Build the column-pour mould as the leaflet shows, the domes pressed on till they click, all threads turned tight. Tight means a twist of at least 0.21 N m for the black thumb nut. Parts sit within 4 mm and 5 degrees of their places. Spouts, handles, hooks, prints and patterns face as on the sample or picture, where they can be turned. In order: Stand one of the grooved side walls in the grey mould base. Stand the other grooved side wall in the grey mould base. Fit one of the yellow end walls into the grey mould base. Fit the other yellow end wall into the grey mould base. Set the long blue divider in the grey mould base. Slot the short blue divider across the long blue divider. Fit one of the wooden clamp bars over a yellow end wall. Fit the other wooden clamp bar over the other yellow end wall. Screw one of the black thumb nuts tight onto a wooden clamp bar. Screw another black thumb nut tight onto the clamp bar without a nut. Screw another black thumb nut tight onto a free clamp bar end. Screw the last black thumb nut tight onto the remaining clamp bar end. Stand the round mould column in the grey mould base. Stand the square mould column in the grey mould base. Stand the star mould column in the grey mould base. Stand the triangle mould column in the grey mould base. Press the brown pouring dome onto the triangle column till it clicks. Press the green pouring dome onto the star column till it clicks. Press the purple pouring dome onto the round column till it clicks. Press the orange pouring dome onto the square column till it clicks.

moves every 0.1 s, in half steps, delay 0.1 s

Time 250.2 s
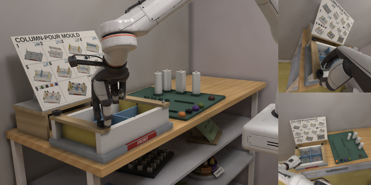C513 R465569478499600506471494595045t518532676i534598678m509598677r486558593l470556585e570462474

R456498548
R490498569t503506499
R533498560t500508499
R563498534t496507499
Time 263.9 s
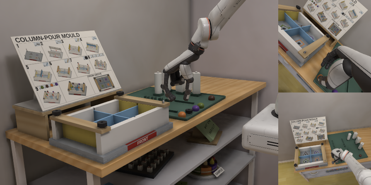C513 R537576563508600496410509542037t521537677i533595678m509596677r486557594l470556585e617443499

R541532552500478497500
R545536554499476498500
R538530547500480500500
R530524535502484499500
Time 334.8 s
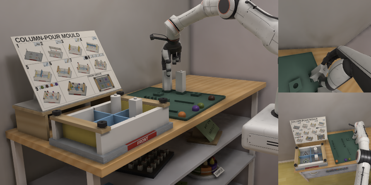C513 R535571683500600499497501600043t521535677i534598678m509598678r486557594l470555585e588486560

hold
R500496497
Rt500503500i500498500m500497500
Rt500505500i500496500m500495500
hold
Rt500504500i500496500m500495500
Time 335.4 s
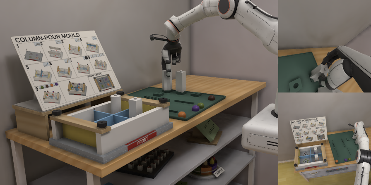C513 R535572683500600500497500600037t521538677i534596678m509595678r486557594l470555585e588486560

Rt500499500i500501500m500495500
Rm500495500
Rm500495500
Rm500494500
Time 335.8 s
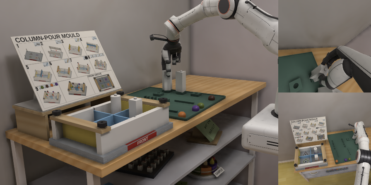C513 R535571683500600500497500600035t521537677i534597678m509590678r486557594l470555585e588486560

Rt500505499i499498500m500498499r500500499
Rt501513497i499494499m500496498r500500496l500501497
Rt501520495i499491498m500494496l501500496
Rt501516496i499492498m500494497r500500496l501501496
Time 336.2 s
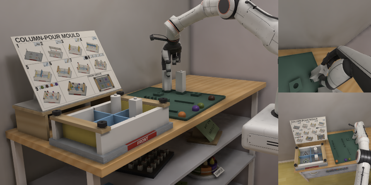C513 R535572683500600499497501600032t522539676i534596678m509588678r486558592l470556583e588486560

Ri499492498m500493497r500500496l501501496
R500490497t501514497r500500496
R501482494r500500496l501501497
R497472485500498500500r499501496l500501497
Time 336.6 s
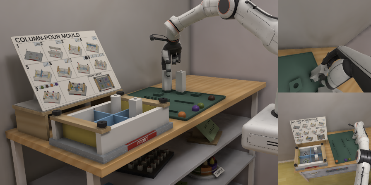C513 R535571683500600499497501600031t521540676i534595678m509588678r486557587l470557578e588486559

R492470471500496500500
R486466456500494500500t501515496m500492497r500501496l500501497
R481464442500492500500t501517496i498491498m500491497r500501496l500501497
R475464427500490500500t501520494i498490497m500490496l500501497
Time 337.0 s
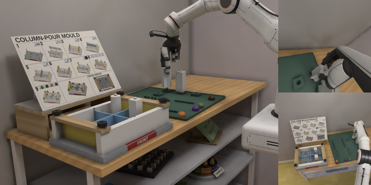C513 R532565676500600500494500600030t522540676i534595678m509588678r486558583l469558575e589477553

R469468412500488500500t502521494i498489497r499502498
R466472404499486498500
R464476401499486498500r499502499
R464478398497486500500
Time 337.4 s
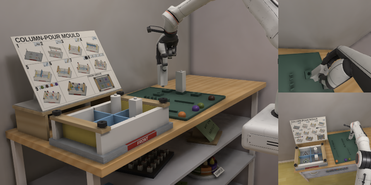C513 R526559657500600501485499599030t522541676i534595678m509588678r486560580l469559573e591464540

R466478397497486500500
R464476398497486500500
R463476396497486500500
R464478398497486500500
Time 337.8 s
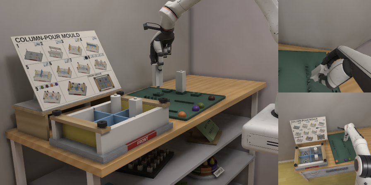C513 R518554635500600501474499597030t522541676i534595678m509588678r485561580l469559573e594455527

R463478396497486500500
R463478396497486500500
R464478398497486500500
R463478396496486501500
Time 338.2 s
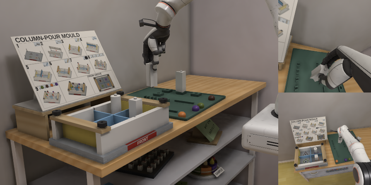C513 R510550613500600501465499594030t522541676i534595678m509588678r485561580l469559573e598450515

R464476398496486501500
R463476396497484500500
R464478398497484500500
R464478398497486500500
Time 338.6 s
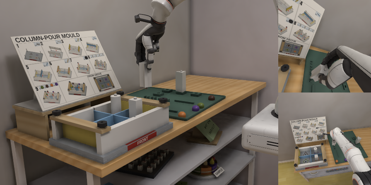C513 R502546591500600501455500589030t522541676i534595678m509588678r485561580l469559573e602446506

R465478399497486500500
R463476396498486501500
R463476396498486501500
R463476396497486500500
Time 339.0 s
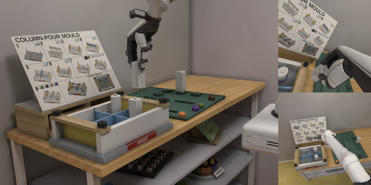C513 R494541569500600501446499584030t522541676i534595678m509588678r485561580l469559573e605445500

R464480401496486501500
R464486401496484501500
R465492399497484500500
R464500401497486500500
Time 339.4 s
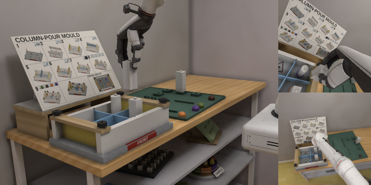C513 R486538547500600500437500578030t522541676i534595678m509588678r485561580l469559573e606444496

R465510402498486501500
R466522404498486501500
R466530404497486500500
R468538410497488500500
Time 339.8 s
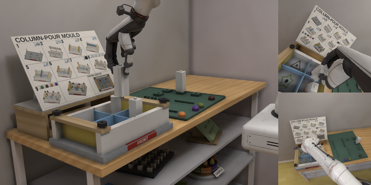C513 R478542526501600501429500571030t522541676i534595678m509588678r485561580l469559573e602445494

R471544418498488501500
R477548430497490502500
R481552442497492502500
R487552460498494501500
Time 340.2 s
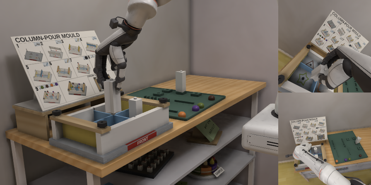C513 R472552509501600500424501565030t522541676i534595678m509588678r485561580l469559573e595447491

R492552471498496501500
R497546485
R501536494
R503524500
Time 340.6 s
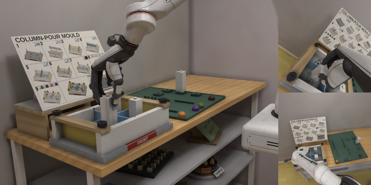C513 R470563503501600500422501563030t522541676i534595678m509588678r485561580l469559573e589449490

R503514500
hold
hold
hold
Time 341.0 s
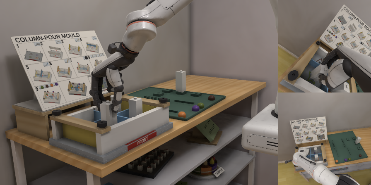C513 R470566503500600499422501563030t522541676i534595678m509588678r485561580l469559573e589450490

hold
hold
R503498505
hold
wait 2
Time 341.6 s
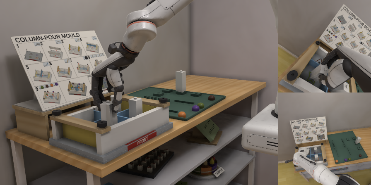C513 R470566504500600499422501563030t522541676i534595678m509588678r485561580l469559573e589449490

R504500502500496500500
R502504503497494500500
R501506504497494500500
R501508504497494500500
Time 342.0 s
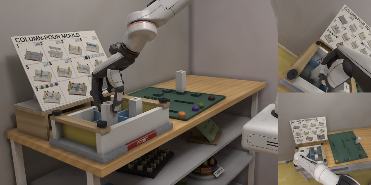C513 R470567504501600498421502561030t522541676i534595678m509588678r485561580l469559573e588450491

R502510503497496500500
R504510502
R504512499
R504514499
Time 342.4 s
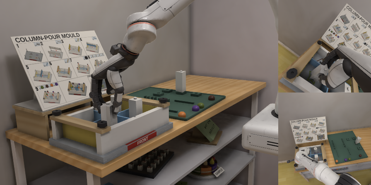C513 R470568505501600497419502559029t522541676i534594677m509588677r485561580l469559573e588450492

hold
R506514501
hold
Rt500520494
hold
R506510501
R506506501
R504500499
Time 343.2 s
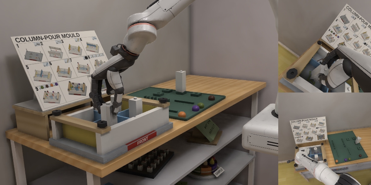C513 R470568505501600497419502559029t522540676i534594677m509587677r485561580l469559573e588450491

R504494499
R504492499
R503488500
R503490500
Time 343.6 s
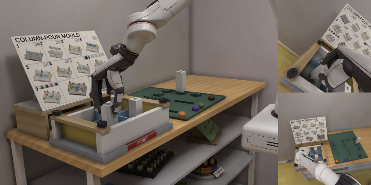C513 R470568504501600497419503559029t522541676i534594677m509588677r485561580l469559573e589450491

hold
hold
hold
R503500500
R504502499501502502500
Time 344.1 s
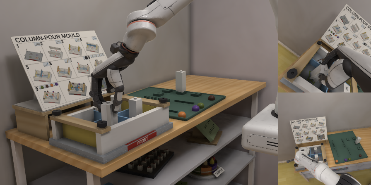C513 R470567504501600497419503559029t522541676i534594677m509588677r485561580l469559573e589450491

R504506499503504500500
R503506498
R502508499501502502500
R501506502
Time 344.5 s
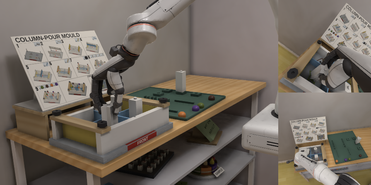C513 R470569504501600499420502560029t522541676i534594677m509588677r485561580l469559573e588450491

R503504500
R503502500
hold
hold
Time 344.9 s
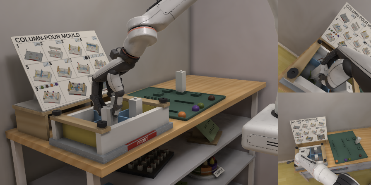C513 R470571504501600499421501561029t522541676i534594677m509588677r485561580l469559573e587450491

hold
R503498500
R503500500
R503504500
R503506500
R503504500
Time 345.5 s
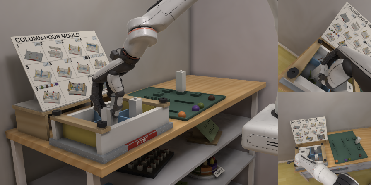C513 R470571504500600499420501561029t522541676i534594677m509588677r485561580l469559573e587450491

R504506502
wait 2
R503508500t500510498i499495499m500496499
Rt499500500i500499500m500499500
R504506502t500499500i500501500m500501500
Rt500499500i500502500m500502500
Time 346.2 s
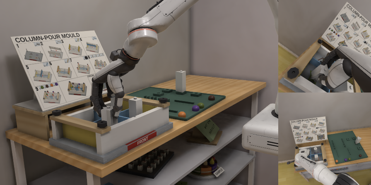C513 R470571504500600499420501561031t522538676i534594677m509588677r485561580l469559573e586451491

R504506502t500499500i500503500m500503500
Rt500498500i500503500m500503500
Rt500493500i500508500m500513500r500499502l501498503
Rt499492500i499509501m500512501r500497509l501497505
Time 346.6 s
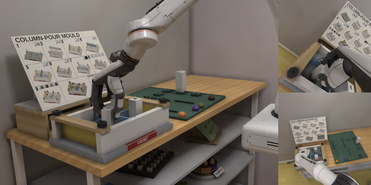C513 R470572504501600499420501561039t522536676i534599677m509593677r485560580l469559573e586451491

Rt500495500i499506501m500509501r500499507l501497508
Rt500499500i499500500r500499504
R503494500i500496500r500500503l500500504
R503486500r500500503l501500502
